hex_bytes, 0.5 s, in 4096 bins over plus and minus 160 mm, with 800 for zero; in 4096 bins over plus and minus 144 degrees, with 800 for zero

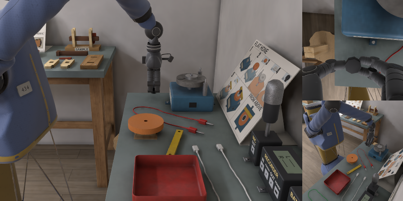R 13 499 1295, 0 100 -1, 0 -1 -100, 30, tips 0 -28 158, 15 25 161, -15 24 160. Base. Camera 538, 0 39 92, 100 0 0

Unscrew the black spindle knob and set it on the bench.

7E47FD9357FF80080CE5A800800800800800800800800800800800800
